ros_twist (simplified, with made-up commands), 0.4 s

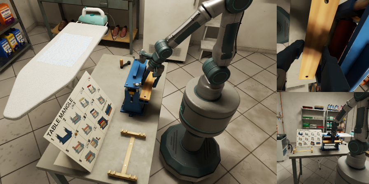R 430 97 162, 35 0 -94, 94 -1 35, 54. Base. Camera 320 943 919, 12 -70 -71, -98 -19 2

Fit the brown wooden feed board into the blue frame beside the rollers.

twist: {linear: {x: 0.008, y: 0.002, z: -0.035}, angular: {x: 0.01, y: 0.11, z: 0.00}}
gripper: {position: 0.045}
cmd_vel: {linear: {x: 0.000, y: 0.000}, angular: {z: 0.000}}
